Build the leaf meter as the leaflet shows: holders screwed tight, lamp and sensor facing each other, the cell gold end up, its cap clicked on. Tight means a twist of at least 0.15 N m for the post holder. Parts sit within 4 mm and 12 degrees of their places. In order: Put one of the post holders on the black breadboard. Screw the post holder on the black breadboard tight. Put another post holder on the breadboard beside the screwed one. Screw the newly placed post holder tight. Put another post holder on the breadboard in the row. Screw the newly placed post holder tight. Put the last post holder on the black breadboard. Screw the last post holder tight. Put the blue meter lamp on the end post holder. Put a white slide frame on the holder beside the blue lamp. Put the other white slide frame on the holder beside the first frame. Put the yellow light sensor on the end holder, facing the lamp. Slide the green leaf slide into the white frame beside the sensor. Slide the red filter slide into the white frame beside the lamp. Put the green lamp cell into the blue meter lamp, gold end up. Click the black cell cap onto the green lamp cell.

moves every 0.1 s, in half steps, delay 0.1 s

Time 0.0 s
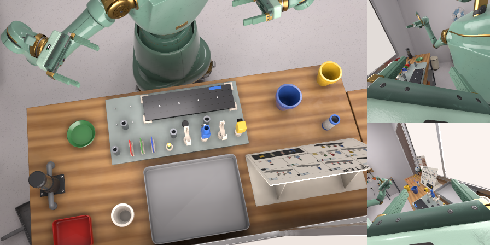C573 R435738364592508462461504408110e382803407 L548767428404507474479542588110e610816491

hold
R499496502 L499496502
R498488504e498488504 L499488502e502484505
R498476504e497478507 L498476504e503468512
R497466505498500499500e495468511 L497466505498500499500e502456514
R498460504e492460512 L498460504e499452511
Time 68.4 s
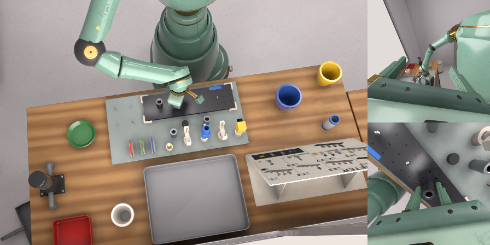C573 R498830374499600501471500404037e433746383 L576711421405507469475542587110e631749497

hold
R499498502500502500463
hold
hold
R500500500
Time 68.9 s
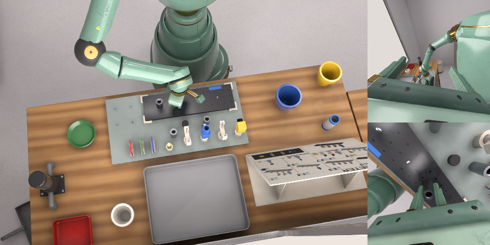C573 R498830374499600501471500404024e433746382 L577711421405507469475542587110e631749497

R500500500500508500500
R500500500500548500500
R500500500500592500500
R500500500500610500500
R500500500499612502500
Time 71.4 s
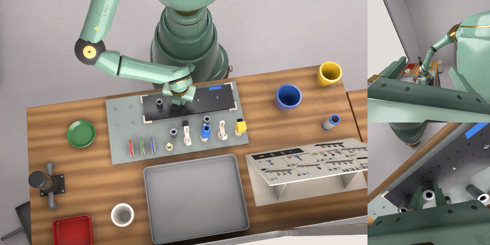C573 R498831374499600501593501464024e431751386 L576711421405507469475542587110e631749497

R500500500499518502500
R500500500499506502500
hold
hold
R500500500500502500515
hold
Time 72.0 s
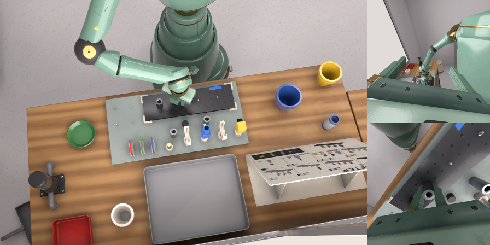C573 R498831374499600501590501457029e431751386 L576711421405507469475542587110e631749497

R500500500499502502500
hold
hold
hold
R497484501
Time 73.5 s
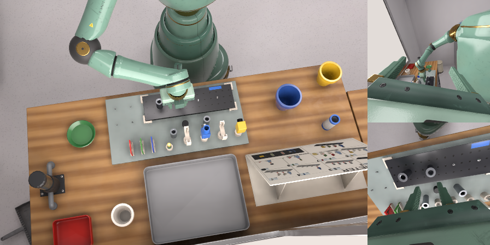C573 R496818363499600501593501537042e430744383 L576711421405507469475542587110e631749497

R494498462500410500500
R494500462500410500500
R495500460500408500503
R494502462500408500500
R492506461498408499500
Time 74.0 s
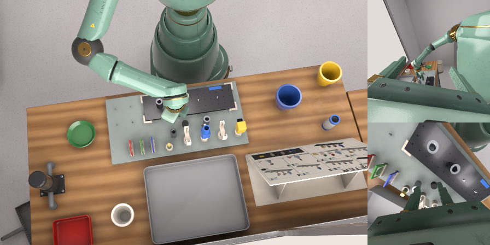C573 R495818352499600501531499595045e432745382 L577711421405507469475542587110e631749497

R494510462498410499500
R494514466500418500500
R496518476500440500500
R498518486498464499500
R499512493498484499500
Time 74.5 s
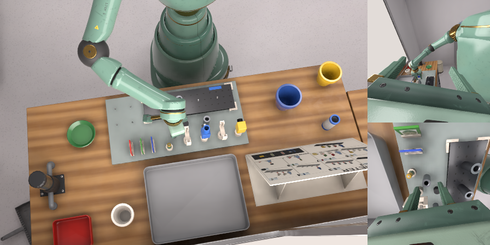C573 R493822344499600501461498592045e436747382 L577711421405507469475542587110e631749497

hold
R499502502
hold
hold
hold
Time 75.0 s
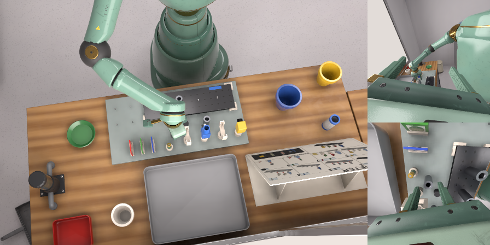C573 R493823343499600501457499591045e436747382 L577711421405507469475542587110e631749497

hold
R498510499
R498522499
R498532499
R500538500
R500534500
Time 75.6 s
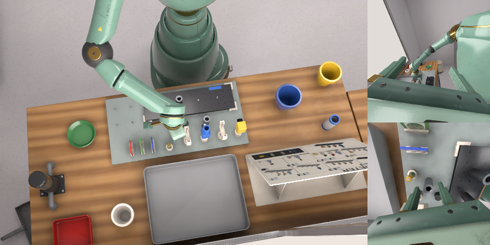C573 R493830343499600501458499591045e438751383 L577711421405507469475542587110e631749497

R500526500
R500514500
hold
hold
R499498502500500500460
R499498502500500500460
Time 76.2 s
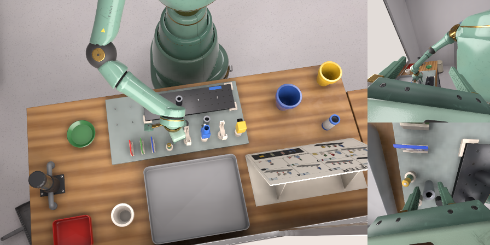C573 R493834343499600501457499590045e439752383 L577711421405507469475542587110e631749497

R500498500500500500464
hold
hold
hold
R499484502
R499466502
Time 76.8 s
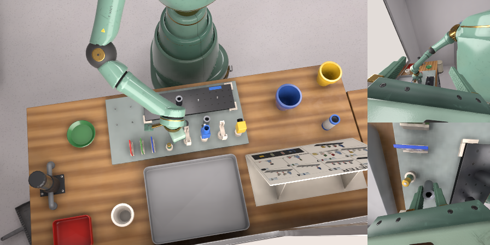C573 R493833343499600501457499590024e439752383 L577711421405507469475542587110e631749497

R501440503500496500500
R504422506500488500500
R508412515500472500500
R515416525502452501500
R524442533502432501500
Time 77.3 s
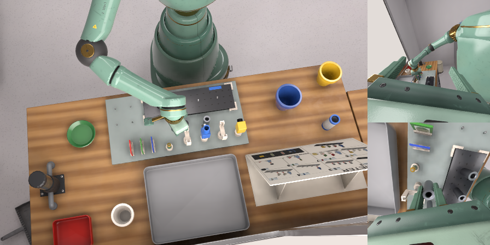C573 R495812346499600500439500579024e433743381 L576711421405507469475542587110e631749497

R530472540502416501500
R530490545502410501500
R531496546503410499500
R531500546501408498500
R530500545500408500500
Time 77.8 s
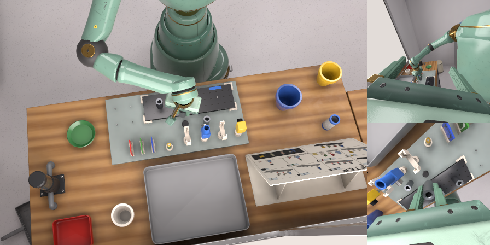C573 R503809358499600501400499507024e435745381 L577711421405507469475542587110e631749497

R530498543500410500500
R532498544501410498500
R530500543501410498500
R530502543500410500500
R530516545500412500500
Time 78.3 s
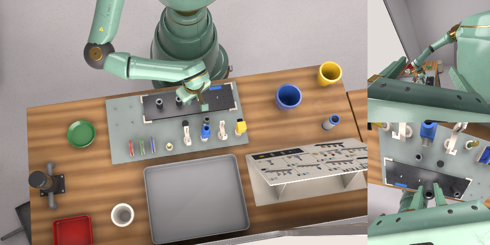C573 R512809370499600500431500428024e441748381 L576711421405507469475542587110e631749497

R529534542502418501500
R521556530501440498500
R512568517501462498500
R503556508500482500500
R501534503
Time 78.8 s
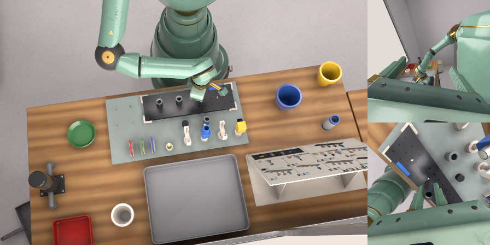C573 R516823377499600501474501403024e446757384 L577711421405507469475542587110e631749497

R499518502498500499500
R499508502
R500502500
R500502500
hold
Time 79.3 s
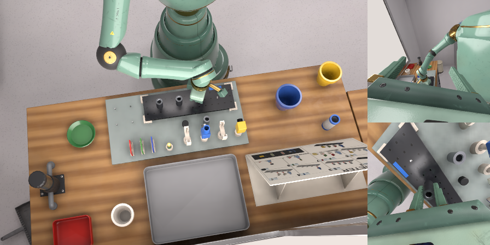C573 R516826377499600501474500403024e446758385 L577711421405507469475542587110e631749497

hold
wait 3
R498506499500492500500
R498510499500486500500
R500512500498488499500
R500512500
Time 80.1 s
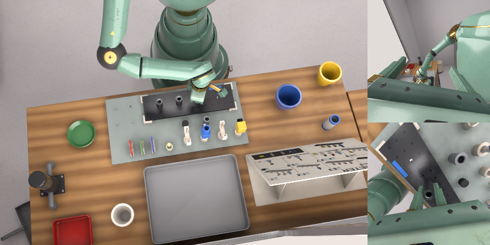C573 R516828377499600501480500402024e446759386 L577711421405507469475542587110e631749497

R500512500
R499510502
hold
hold
R498504499500546500500
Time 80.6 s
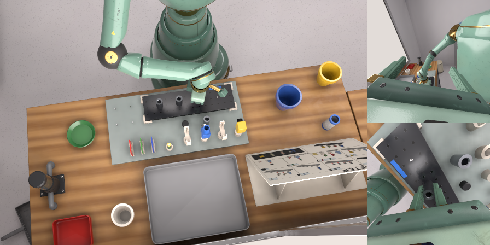C573 R516830377499600500482500402024e447760386 L577711421405507469475542587110e631749497

R498504499500590500500
R498504499500606500500
R498504499500608500500
R498504499500608500500
R498504499500608500500
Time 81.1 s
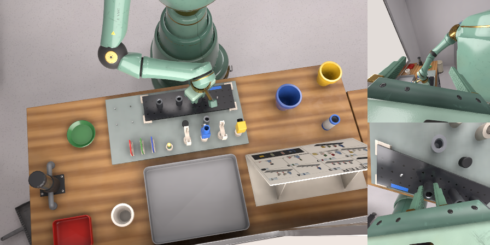C573 R516830377499600500414499448024e447761387 L577711421405507469475542587110e631749497

R498504499500608500500
R500504500500608500500
R500504500500610500500
R500504500500610500500
R500504500500608500500
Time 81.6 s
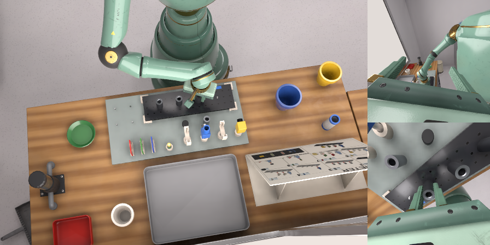C573 R516830377499600501412499547024e447762388 L576711421405507469475542587110e631749497

R500504500498608499500
R500504500498608499500
R500504500500608500500
R500504500500608500500e500514513
R500504500500608500500
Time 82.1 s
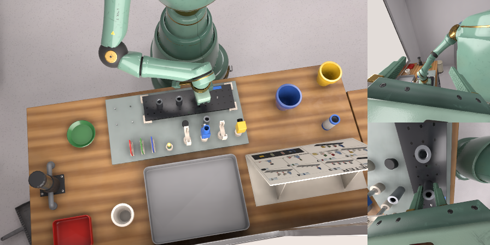C573 R516830377499600500494499600024e446764390 L576711421405507469475542587110e631749497

R500504500500608500500
R500504500500608500500
R500504500500608500500
R500504500500608500500
R500504500500608500500
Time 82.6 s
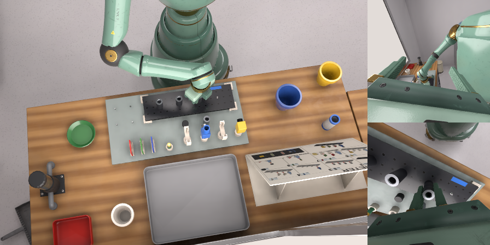C573 R516830377499600500582500557024e447766392 L576711421405507469475542587110e631749497

R498504499500610500500
R499504497500608500500
R499504497500600500514e502514514
R499504497500564500512
hold
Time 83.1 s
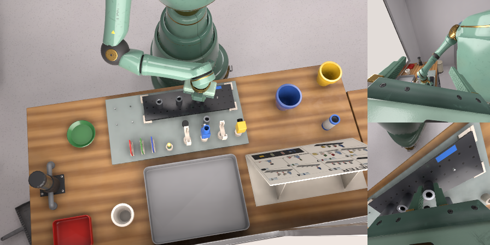C573 R516830377499600501594501466038e447769395 L577711421405507469475542587110e631749497

R499500502
R499498502500492500500
R499496502500450500500
R500496500500406500500
R500498500500388500500
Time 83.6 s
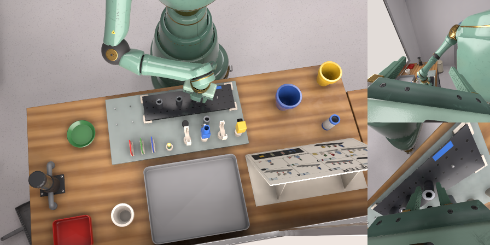C573 R516830377499600501599501488036e447768394 L577711421405507469475542587110e631749497

R499498502500384500500
R499498502500384500500
R500498500502384501500
R500500500502384501500
R500500500501384498500
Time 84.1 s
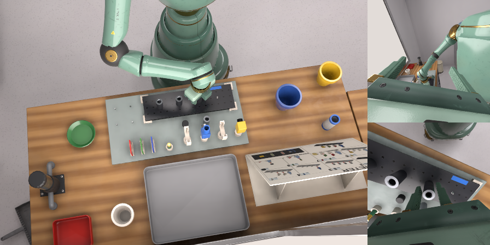C573 R516830377499600501555500583036e447765391 L577711421405507469475542587110e631749497

R500498500501384498500
R499500502500382500500
R498500499500384500500
R500500500500384500500
R500498500501384498500e499498497
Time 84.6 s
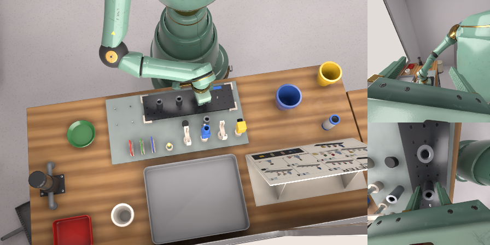C573 R516830377499600501449498586036e447763389 L577711421405507469475542587110e631749497

R500498500501384498500
R499500502500384500500
R499500502498382499500
R500498500501384498500
R500498500501384498500
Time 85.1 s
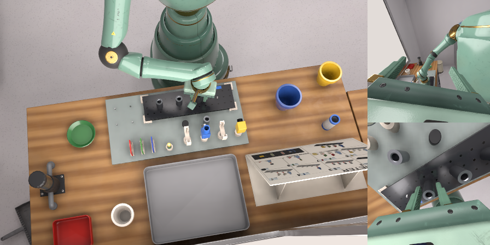C573 R516830377499600501400499491036e447761388 L577711421405507469475542587110e631749497

R500500500501384498500
R499500502500384500500
R499498502500384500500
R500498500501392498500
R500500500501432498500
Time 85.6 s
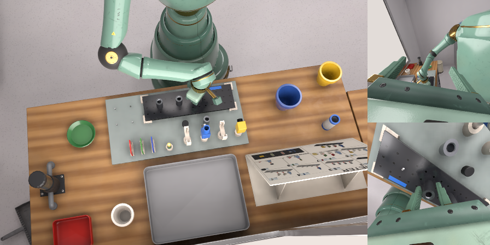C573 R516830377499600501454500411036e447760386 L577711421405507469475542587110e631749497

hold
hold
hold
R500498500500500500464
hold
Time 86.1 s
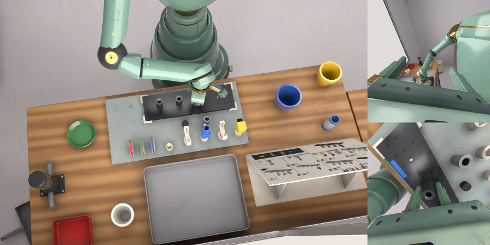C573 R516830377499600501482501402036e447759386 L577711421405507469475542587110e631749497

hold
R498500499
R498500499500528500500
R498500499499574502500
R498500499499606502500e500510509
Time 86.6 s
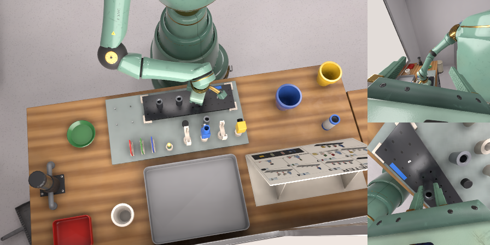C573 R517830377499600501457501410024e447759386 L577711421405507469475542587110e631749497

R498500499499616502500
R498500499499616502500
R498500499499616502500
R498500499499616502500
R498500499499616502500
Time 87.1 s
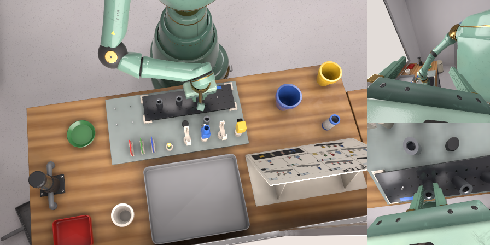C573 R516830377500600501400500499024e446762388 L577711421405507469475542587110e631749497

R500500500499616502500
R500500500501618503500
R500500500502618501500
R500500500499616502500e502512510
R500500500501616503500
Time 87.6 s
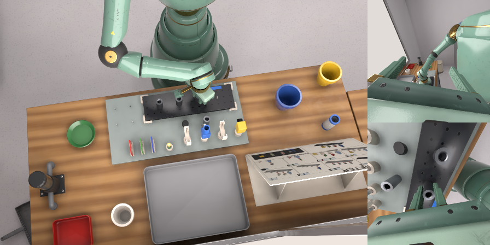C573 R516830377499600500455499589024e446764390 L577711421405507469475542587110e631749497

R500500500502616501500
R500500500500616500500
R500500500500616500500
R500500500500616500500
R498500499500616500500
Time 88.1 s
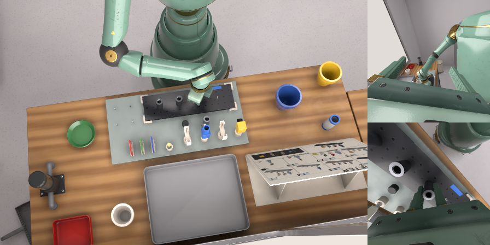C573 R516830377499600500561500580024e446766392 L577711421405507469475542587110e631749497

R498500499500618500500
R499500497502618501500e504514511
R499500497500616500500
R499500497500616500500
R499500497499590502514
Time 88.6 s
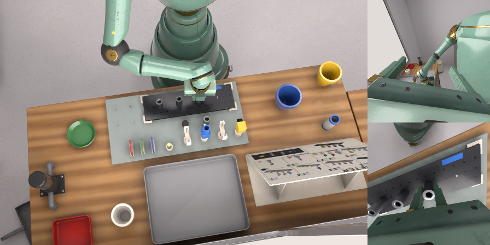C573 R517830377499600501600501491024e447768394 L577711421405507469475542587110e631749497

R498500499500542500512
hold
R500500500500500500500
R500500500500472500500
R499500502500426500500
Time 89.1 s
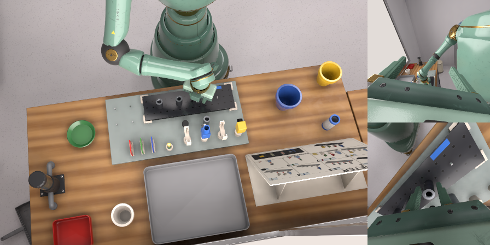C573 R516830377499600501595501470036e447769394 L577711421405507469475542587110e631749497

R499498502500394500500
R500498500500384500500
R500500500500384500500
R500500500500384500500
R499500502502384501500
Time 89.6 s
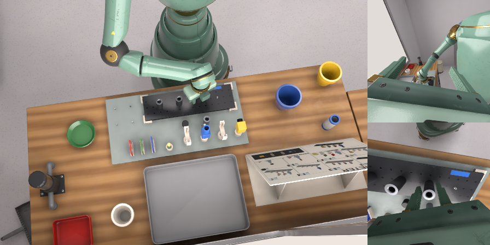C573 R516830377499600500572500569036e447766392 L577711421405507469475542587110e631749497

R499498502502382501500
R500498500501384498500
R500500500501384498500
R500498500500384500500
R500498500500384500500e501498498
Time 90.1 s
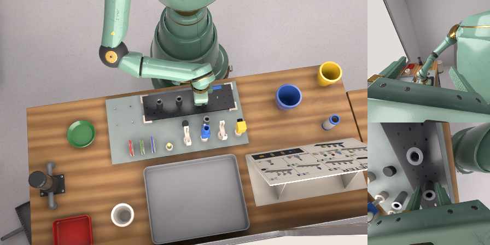C573 R516830377499600501469499595036e447763389 L576711421405507469475542587110e631749497

R500500500501384498500
R499500502501382498500
R499498502500384500500
R500498500500384500500
R500500500501384498500
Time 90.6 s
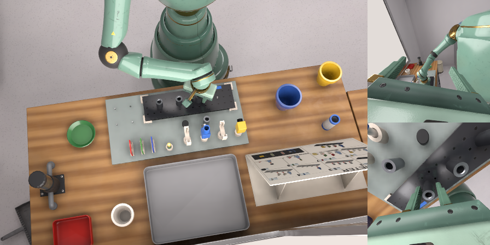C573 R516830377499600501401499514036e447762388 L577711421405507469475542587110e631749497

R499500502501384498500
R500498500499384497500
R500498500498384499500
R499500502500382500500
R500500500501382498500
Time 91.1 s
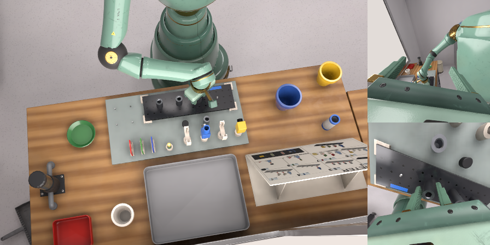C573 R516830377499600501444500417036e447760386 L577711421405507469475542587110e631749497

R500500500501410498500
R500498500500458500500
hold
R499500502
hold
hold
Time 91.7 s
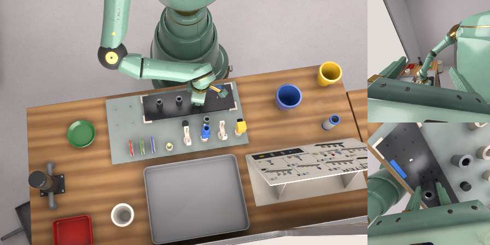C573 R516830377499600501482501402036e447759386 L577711421405507469475542587110e631749497

R500498500500500500464
hold
hold
hold
R498500499500508500500
R498500499500550500500
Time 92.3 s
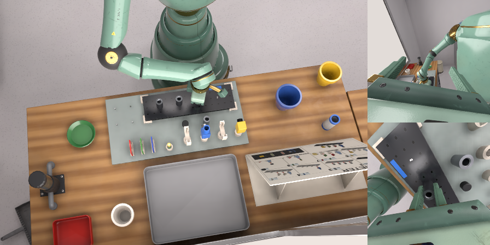C573 R516830377499600501480501402024e447759386 L577711421405507469475542587110e631749497

R498500499500594500500
R498500499499612502500
R498500499499616502500e502512510
R498500499499616502500
R498500499499616502500
